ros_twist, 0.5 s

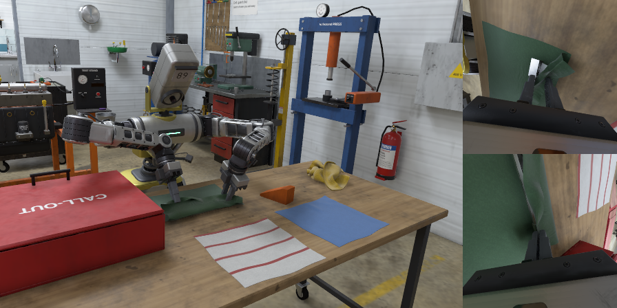R 390 -120 46, 57 0 -82, 82 0 57, 2. L 431 63 43, -40 0 -92, 92 0 -40, 21. Base. Camera 1460 -672 573, -78 56 -28, 57 82 5

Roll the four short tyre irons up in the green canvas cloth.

right_twist: {linear: {x: 0.000, y: 0.000, z: 0.000}, angular: {x: 0.00, y: 0.00, z: 0.00}}
right_gripper: {position: 0.003}
left_twist: {linear: {x: 0.017, y: -0.001, z: -0.008}, angular: {x: 0.00, y: -0.20, z: 0.00}}
left_gripper: {position: 0.008}
cmd_vel: {linear: {x: 0.000, y: 0.000}, angular: {z: 0.000}}
